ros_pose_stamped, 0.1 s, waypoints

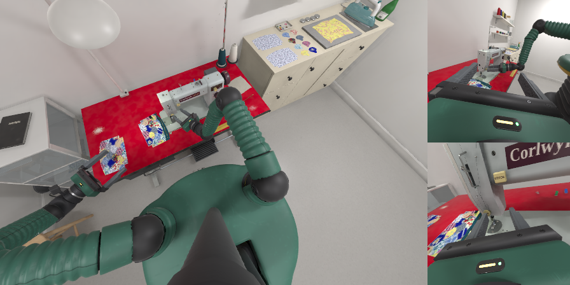R 631 16 73, 86 45 -24, 46 -89 0, 57. L 375 335 249, 50 -87 -7, -87 -49 -9, 110. Camera 81 -17 857, 34 -13 -93, -36 -93 0
right_pose: {position: {x: 0.6308, y: 0.0157, z: 0.0733}, orientation: {x: -0.764, y: -0.185, z: -0.601, w: 0.146}}
right_gripper: {position: 0.0565}
left_pose: {position: {x: 0.3755, y: 0.3350, z: 0.2493}, orientation: {x: 0.615, y: -0.394, z: 0.605, w: 0.315}}
left_gripper: {position: 0.1100}

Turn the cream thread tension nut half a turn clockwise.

right_pose: {position: {x: 0.6362, y: 0.0149, z: 0.0647}, orientation: {x: -0.773, y: -0.184, z: -0.592, w: 0.137}}
right_gripper: {position: 0.0560}
left_pose: {position: {x: 0.3774, y: 0.3352, z: 0.2487}, orientation: {x: 0.616, y: -0.395, z: 0.605, w: 0.315}}
